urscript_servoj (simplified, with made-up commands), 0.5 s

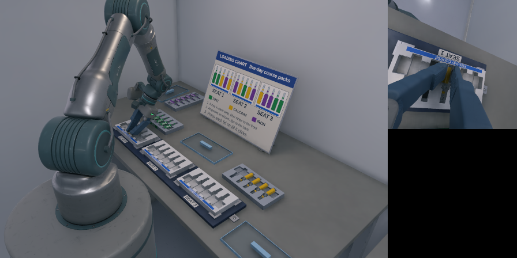R joints -32 53 93 36 55 11, 417 386 39, -46 28 -84, 16 96 24, 13. Torso joints 252. Base. Camera -200 -585 718, 61 60 -52, 70 -72 -1
servoj([-0.5611, 0.9276, 1.6279, 0.6330, 0.9649, 0.1912])
rq_move(219)
set_torso([0.252])
set_base([0.000, 0.000, 0.0000])

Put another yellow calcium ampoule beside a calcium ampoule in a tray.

servoj([-0.5540, 0.8914, 1.6293, 0.6012, 1.0092, 0.1791])
set_base([0.000, 0.000, -0.0001])
